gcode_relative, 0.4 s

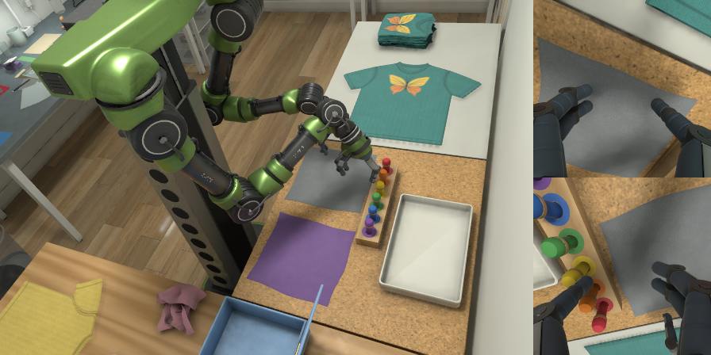R 409 118 96, 0 0 -100, -98 21 0, 74, tips 0 -46 145, 12 45 147, -12 45 147. L 305 261 43, -1 0 -100, 96 29 -1, 74, tips 0 46 145, 12 -45 147, -12 -45 147. Camera 664 -714 1096, -39 56 -73, 91 37 -20

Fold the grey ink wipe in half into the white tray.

T1 G91 G1 X-72.3 Y-34.8 Z-38.7 A0.2 B0.3 C8.6 S74.1
T2 G91 G1 X-1.6 Y-0.5 Z-1.3 A0.0 B0.0 C0.0 S74.2
